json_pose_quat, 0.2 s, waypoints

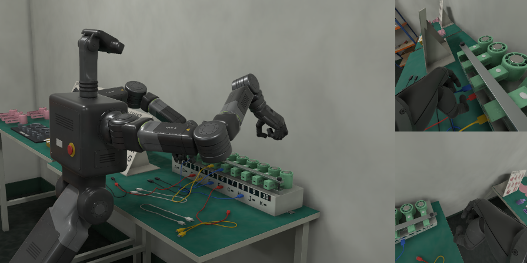R 472 -427 321, 14 26 -96, 65 -75 -11, 11, tips 17 29 106, 18 66 107, 6 43 74, -10 41 66, -22 39 60. L 521 96 94, 34 -1 -94, -1 -100 1, 12, tips 18 -28 107, 17 -66 108, 6 -43 74, -10 -40 66, -21 -39 59. Base. Camera -779 -1593 776, 60 76 -25, 78 -62 1
{"right": {"position": [0.472, -0.427, 0.321], "rotation": [0.098, -0.929, -0.339, -0.113], "gripper": 0.011, "thumb": [0.017, 0.029, 0.106], "index": [0.018, 0.066, 0.107], "middle": [0.006, 0.043, 0.074], "ring": [-0.010, 0.041, 0.066], "little": [-0.022, 0.039, 0.060]}, "left": {"position": [0.521, 0.096, 0.094], "rotation": [0.004, 0.985, -0.005, 0.171], "gripper": 0.012, "thumb": [0.018, -0.028, 0.107], "index": [0.017, -0.066, 0.108], "middle": [0.006, -0.043, 0.074], "ring": [-0.010, -0.040, 0.066], "little": [-0.021, -0.039, 0.059]}, "base": [0.000, 0.000, 0.000]}

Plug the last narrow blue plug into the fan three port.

{"right": {"position": [0.471, -0.427, 0.321], "rotation": [0.099, -0.928, -0.341, -0.113], "index": [0.018, 0.065, 0.107], "middle": [0.006, 0.044, 0.074], "little": [-0.021, 0.039, 0.060]}, "left": {"position": [0.521, 0.096, 0.093], "rotation": [0.000, 0.985, -0.003, 0.175], "gripper": 0.007, "thumb": [0.018, -0.033, 0.107], "index": [0.018, -0.061, 0.108], "middle": [0.006, -0.044, 0.073]}}
